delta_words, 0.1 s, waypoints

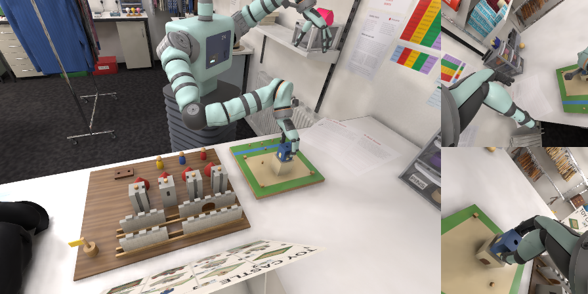R 250 492 571, 0 100 0, 32 0 -95, 39, tips 13 12 105, 18 64 106, 4 64 106. L 321 213 801, 0 100 0, -82 0 58, 81, tips 13 10 103, 18 -89 104, 3 -90 105. Base. Camera 1567, 2 65 76, 100 -4 0

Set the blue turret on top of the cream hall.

R left 1 up 13 tipaway 0 open 10t500495500i500506500m500506500 L right 0 tipaway 0 B500500500
